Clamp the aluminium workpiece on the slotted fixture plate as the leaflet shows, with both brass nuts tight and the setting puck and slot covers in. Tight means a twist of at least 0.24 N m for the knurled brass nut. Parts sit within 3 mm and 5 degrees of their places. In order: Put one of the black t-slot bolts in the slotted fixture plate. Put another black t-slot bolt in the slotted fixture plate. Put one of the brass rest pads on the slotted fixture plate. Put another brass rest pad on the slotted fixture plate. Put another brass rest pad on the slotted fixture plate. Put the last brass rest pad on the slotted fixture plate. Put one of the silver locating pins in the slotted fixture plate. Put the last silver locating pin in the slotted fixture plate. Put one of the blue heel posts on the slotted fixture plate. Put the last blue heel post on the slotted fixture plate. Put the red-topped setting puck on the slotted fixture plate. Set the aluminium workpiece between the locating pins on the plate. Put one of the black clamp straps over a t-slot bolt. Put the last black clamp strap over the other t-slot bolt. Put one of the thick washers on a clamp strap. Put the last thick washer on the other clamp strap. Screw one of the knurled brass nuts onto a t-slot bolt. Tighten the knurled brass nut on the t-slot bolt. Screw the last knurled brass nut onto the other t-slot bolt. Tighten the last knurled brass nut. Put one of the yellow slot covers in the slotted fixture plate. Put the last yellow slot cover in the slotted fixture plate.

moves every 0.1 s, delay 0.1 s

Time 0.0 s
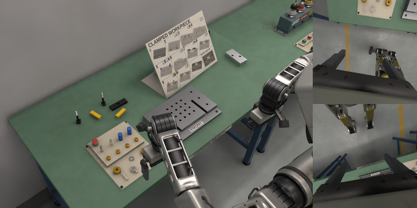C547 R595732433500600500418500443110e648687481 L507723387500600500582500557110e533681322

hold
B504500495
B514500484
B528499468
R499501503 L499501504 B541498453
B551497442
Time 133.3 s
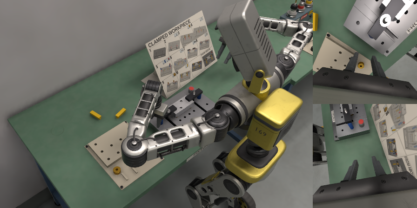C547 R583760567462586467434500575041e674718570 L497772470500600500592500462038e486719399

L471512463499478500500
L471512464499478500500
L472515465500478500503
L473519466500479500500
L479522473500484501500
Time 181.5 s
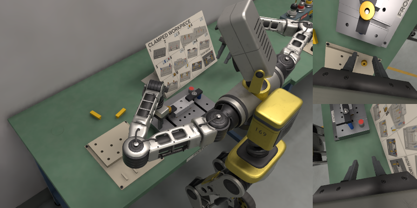C547 R583760567462587467434500575041e674717570 L500769469500600500579500439046e486717399

L492505488500457500500
L492505488500457500500
L492505488500457500500
L492505488500457500500
L493505487499457500500
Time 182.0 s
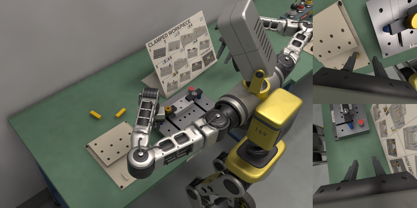C547 R583760567462587467434500575041e674717570 L496772462500600500599500516046e490719391

L493505487499457500500
L492505488500457500500
L492506488500458500500
L492507488500458500500
L493513488500457500500
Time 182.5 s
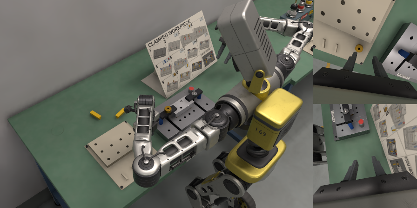C547 R583760567462587467434500575041e674717570 L492775455500600500555500583046e495720384

L493519489500460500500
L495523492500473500500
L497524496500487500500
L499516498500495500500
L500506500
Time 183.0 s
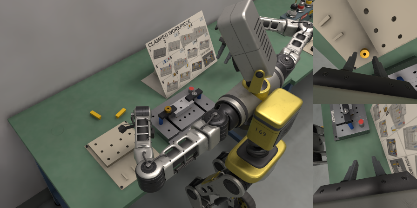C547 R583760567462587467434500575041e674717570 L489786451501600500507500600046e498720380

hold
L500501500
hold
hold
hold
L501504500
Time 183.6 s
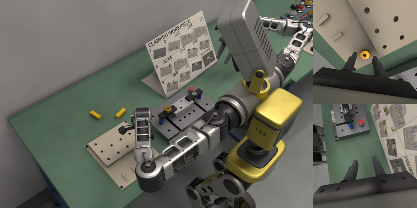C547 R583760567462587467434500575041e674717570 L489787451500600500506500600046e498720380

L501509500
L501513500
L501513500500500500494
L500509500
hold
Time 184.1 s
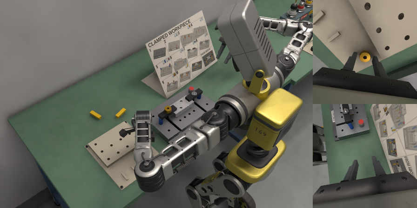C547 R583760567462587467434500575041e674717570 L489791451500600500507500600039e497721381

L500501500
L500500500500500500460
hold
hold
hold
L500498500
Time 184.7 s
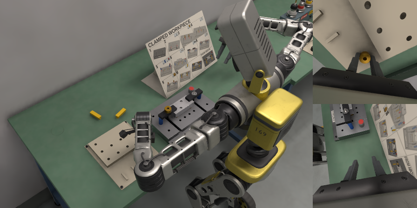C547 R583760567462587467434500575041e674717570 L489792451500600500507500600031e497721381

L500491500
L502480502
L506468507
L511459513
L519461523
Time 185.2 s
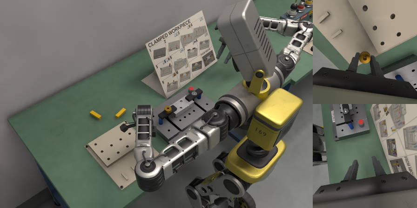C547 R583760567462587467434500575041e674717570 L491782453500600500506500600031e497720381

L525469531
L529478536
Re500500499 L532483538e474495550
L533485539
L532485539
